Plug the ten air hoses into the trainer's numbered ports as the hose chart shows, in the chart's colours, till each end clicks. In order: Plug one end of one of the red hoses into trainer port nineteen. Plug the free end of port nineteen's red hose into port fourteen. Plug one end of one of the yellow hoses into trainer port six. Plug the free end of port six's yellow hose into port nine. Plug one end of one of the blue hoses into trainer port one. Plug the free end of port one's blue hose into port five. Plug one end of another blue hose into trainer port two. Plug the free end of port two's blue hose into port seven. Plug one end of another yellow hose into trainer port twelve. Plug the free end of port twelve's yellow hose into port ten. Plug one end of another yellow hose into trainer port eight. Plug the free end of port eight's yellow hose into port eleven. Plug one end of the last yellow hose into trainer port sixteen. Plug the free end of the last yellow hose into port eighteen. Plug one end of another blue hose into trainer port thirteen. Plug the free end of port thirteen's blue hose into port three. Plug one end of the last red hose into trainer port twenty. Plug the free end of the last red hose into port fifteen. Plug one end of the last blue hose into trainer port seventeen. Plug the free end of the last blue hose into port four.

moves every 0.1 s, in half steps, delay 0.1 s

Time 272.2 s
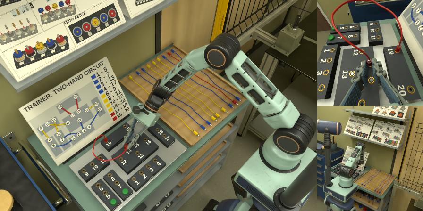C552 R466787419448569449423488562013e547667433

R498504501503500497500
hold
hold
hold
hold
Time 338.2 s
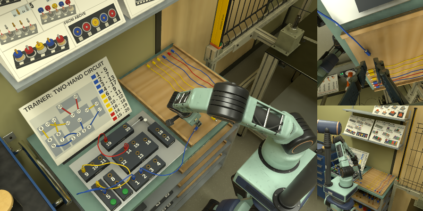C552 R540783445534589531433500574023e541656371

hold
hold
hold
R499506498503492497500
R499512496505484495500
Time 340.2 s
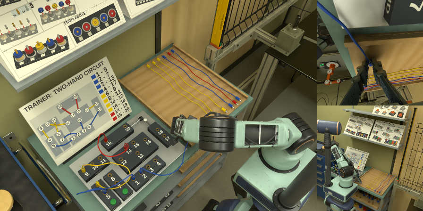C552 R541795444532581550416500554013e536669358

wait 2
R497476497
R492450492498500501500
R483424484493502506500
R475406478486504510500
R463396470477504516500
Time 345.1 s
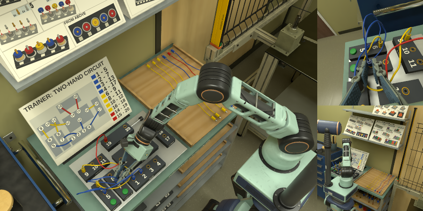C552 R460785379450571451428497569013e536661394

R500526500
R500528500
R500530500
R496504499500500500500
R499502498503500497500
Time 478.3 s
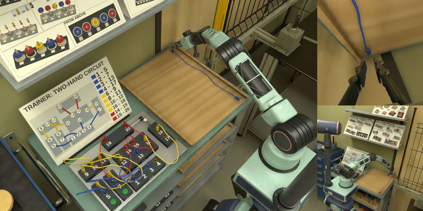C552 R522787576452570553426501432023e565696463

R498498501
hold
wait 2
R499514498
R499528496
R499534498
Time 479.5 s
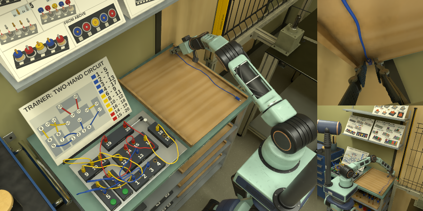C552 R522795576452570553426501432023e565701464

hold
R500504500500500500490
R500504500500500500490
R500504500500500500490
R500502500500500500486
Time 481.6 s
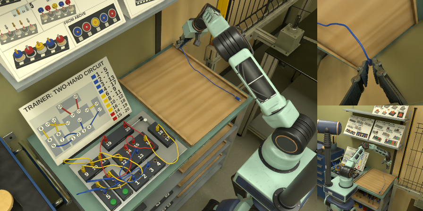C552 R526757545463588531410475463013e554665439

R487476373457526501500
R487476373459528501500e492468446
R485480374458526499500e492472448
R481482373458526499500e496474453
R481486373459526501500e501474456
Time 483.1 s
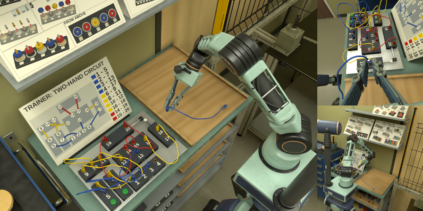C552 R510756444454578456424491564013e552647407

R496594468485510500500e459558532
R497574480494504500500e469546523
R499550490e479532514
R501524496
hold
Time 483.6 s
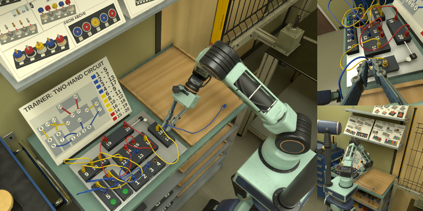C552 R509777436450571450430500571013e542660415

hold
hold
hold
R498502501
R498506501
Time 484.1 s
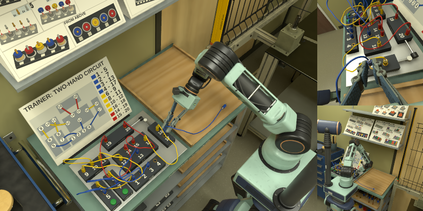C552 R509779435450571451430500571013e541661415

R498510501502502501500
R500510500
R501510498500500500500
R500512500
R500512500
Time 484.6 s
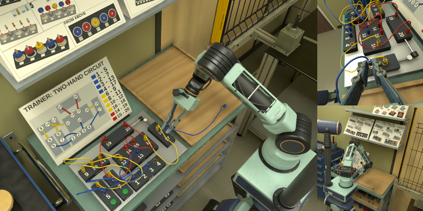C552 R509781435449571452430499571013e541662416

R500512500
R500510500
R500510500
R500510500
R499512502
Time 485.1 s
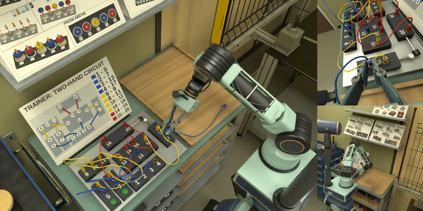C552 R509784435450571451430499571013e540664417

R499514502
R499516502
R499516502
R499520502
R499522502
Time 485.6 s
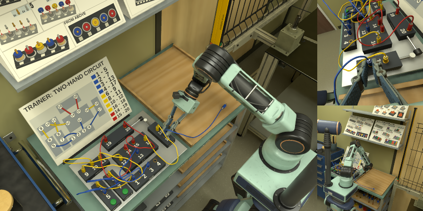C552 R509786435449571450430499571013e539666418

R498522501
R499522502
R499526502
R498502501501500498500
hold
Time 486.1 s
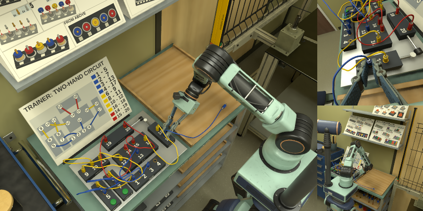C552 R509787435448569450430499571013e539667420

hold
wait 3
R500500500500500500500
hold
hold
hold
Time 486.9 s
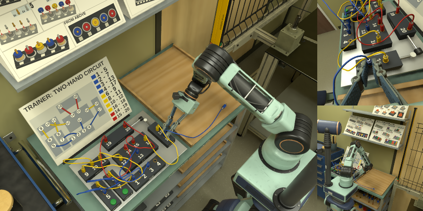C552 R509787435449570450430500571013e539666419

R500500500500500500510
hold
hold
hold
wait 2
R506482507503502497500
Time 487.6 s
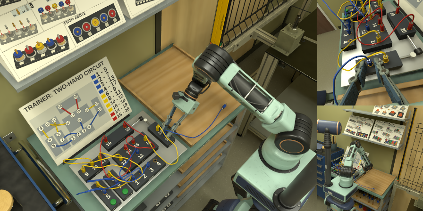C552 R509787435449570450430499571023e539666419

R514460515507502494500
R526434526511502489500
R535418536515502479500e537428445
R539404539523502471500e545422420
R539398537528502466500e551424406
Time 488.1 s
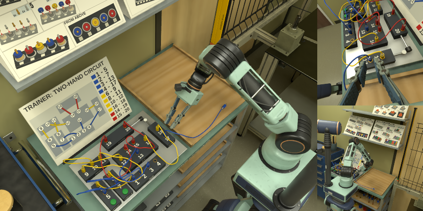C552 R514774441455578457431500572023e546654411

R538396533530504463500e553436403
R540406535531504463500e544454410
R557444543531502461500
R578482554531502461500
R594510564531504461500
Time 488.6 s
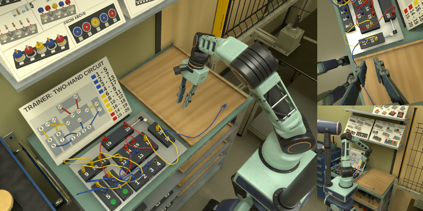C552 R526750451483597483434502575023e557639388

R602524566531504463500e459532470
R604528565531504463500
R604530565533504460500
R602534566533504460500
R598542563533502460500
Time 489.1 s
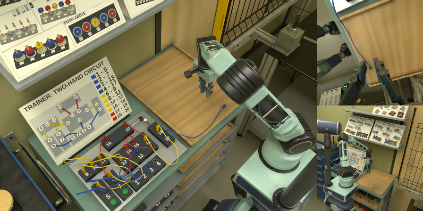C552 R553755468516598511438502578023e548647382

R585564554533502460500
R568582546533504460500
R553590536530504465500
R541584528525502470500
R532566520519502478500
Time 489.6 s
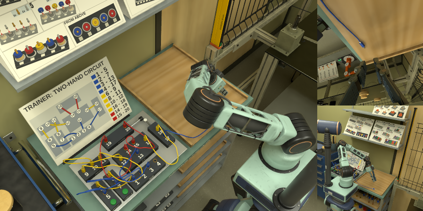C552 R573773481549580535441501581023e527675380

R522544513514500484500
R512522505
R502508501
hold
R500500500500500500500
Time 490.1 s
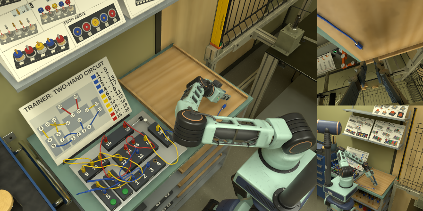C552 R578783484558569543441499581023e521694378

R499502498
R498506492500494500500
R498512486500486500500
R498520478499480498500
R498524476501476498500
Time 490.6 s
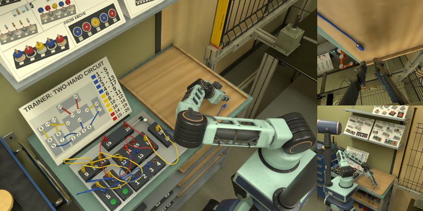C552 R578784483556569545437499578023e522693376

R497524474501476498500
R498524476502478499500
R498526484500486500500
R500528494500494500500
R499530498
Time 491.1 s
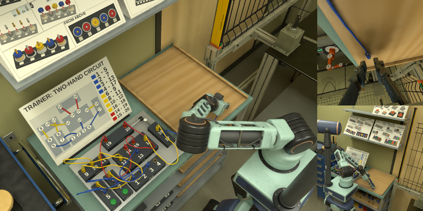C552 R577791477547568557423499564023e523691370

R500526500
R499514498498500501500
R500504500
hold
R500502500500500500490
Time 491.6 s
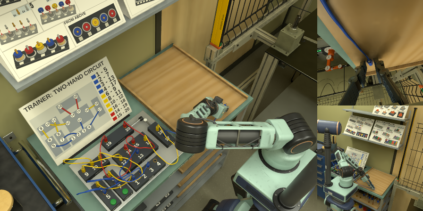C552 R577796477547568557423500564023e522694372

R500502500500500500490
R500502500500500500490
R500502500500500500484
hold
hold
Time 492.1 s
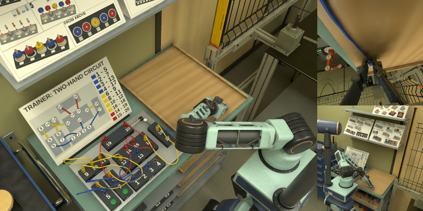C552 R577796476547568557423500563014e522694371

hold
hold
R497478497498500501500
R492450492497500503500
R483418484492500508500
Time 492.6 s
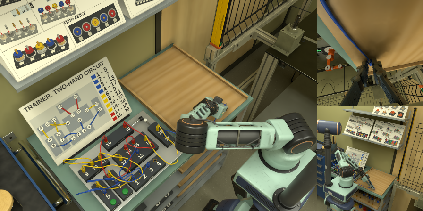C552 R577794476547568557423500563013e523693371

R475400478487500512500
R464392466476502519500e569368480
R453394457470504527500e590362488
R439410444465504530500e598374497
R426428433463504533500e596398501
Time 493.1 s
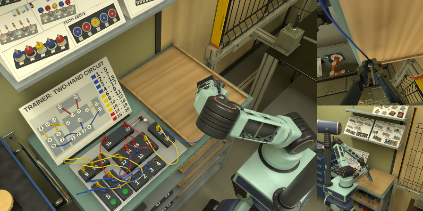C552 R568768468534583543423498564013e539659366

R413446422461504533500e586420506
R405464414461502533500
R402474412463502533500
R402476410463502533500
R399476409461504533500
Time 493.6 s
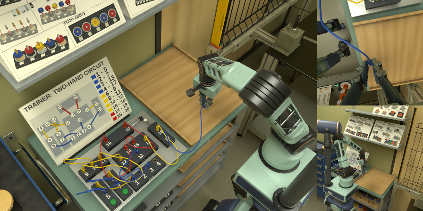C552 R546755448507599512426497567013e562639368

R399476409461504533500
R401476408462502535500e531478537
R401478408462502535500e517486533
R406498413462502535500e488502534
R410524418460502537500e454520537
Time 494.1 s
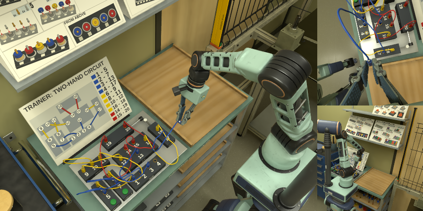C552 R520749423478595479428498569013e571632376

R424562431462504535500e414546544
R438590446465504532500e389572550
R455604464476504525500e391586548
R471600477486504516500e406584537
R486578485494502508500
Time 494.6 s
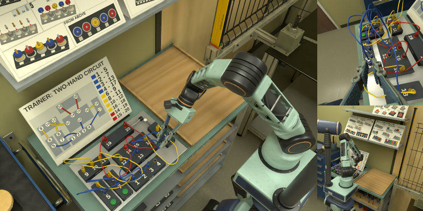C552 R502763407454576453429500571013e549646387

R494554491
R499530496
hold
hold
hold
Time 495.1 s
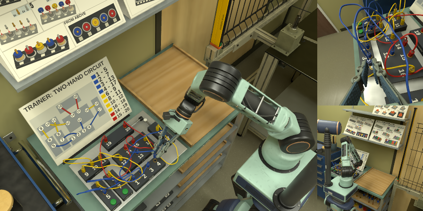C552 R499779405450571451430500571013e539656391

hold
hold
hold
hold
R498504499
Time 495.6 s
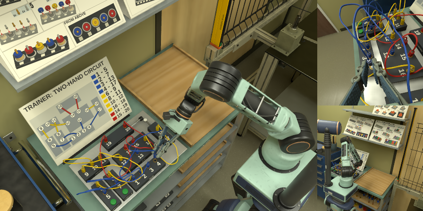C552 R499779405450571451430500571013e539656391

R498508499501500498500
R500512500
R500512500
R500510500
R500510500
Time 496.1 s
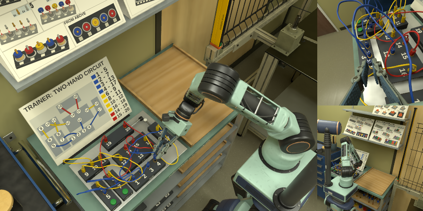C552 R498781404451572451430500571013e538657390

R500510500
R500512500
R500510500
R500510500
R500512500
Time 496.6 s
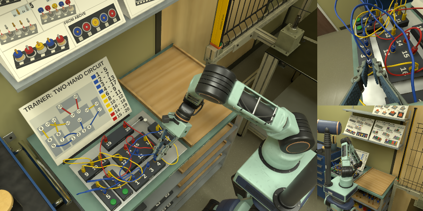C552 R499784404451572451430500571013e537659391

R500514500
R498516501
R498516501
R500518500
R500522500e490516494
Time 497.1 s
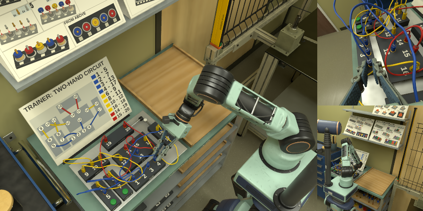C552 R498785404450571450430500571013e535661393

R500524500e490518492
R500522500
R500526500
R498502501501500498500
hold
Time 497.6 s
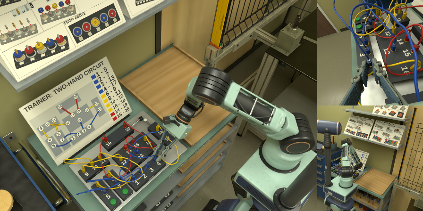C552 R498787404449570450430500571013e534664393

hold
hold
hold
hold
R500502500501502498510
hold
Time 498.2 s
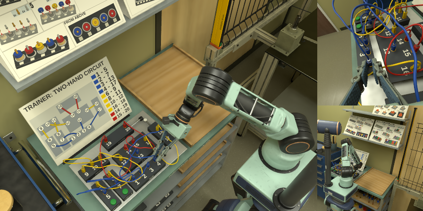C552 R498786404450571450430500571013e535663393

hold
hold
hold
hold
R506480507
R514458515
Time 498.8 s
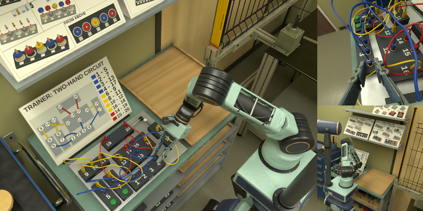C552 R499786404450572451430501572023e535662392

R525436524e537452498
R531422531e548444500
R536408536e560434501
R537398538e572432499
R530392533500498500500e579432495
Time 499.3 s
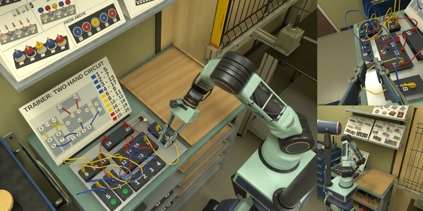C552 R506766412450572452431500572023e546649392

R519390534500498500527e579440493
R506398554e555462504
R496414571499498498540e525486516
R490434579498500499540e500502525
R489448573498500501540e487512530
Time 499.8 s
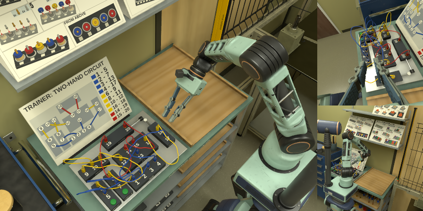C552 R510741424450572452430500572023e563636392

R490464556500500500540
R491476537500500500540
R494488518500500500540
R498498507501500502536
hold
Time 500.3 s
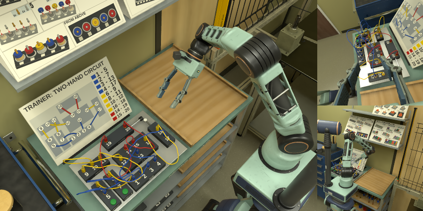C552 R508732438451572452430500572068e561638398

hold
hold
hold
hold
hold
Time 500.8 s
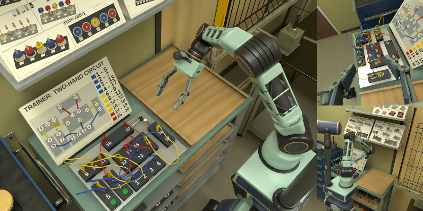C552 R508732438450572452430500572083e561638398

hold
hold
hold
hold
hold
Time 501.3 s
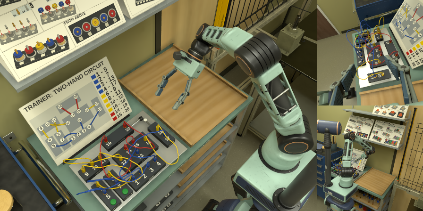C552 R508732438450572452430500572083e561638398

done
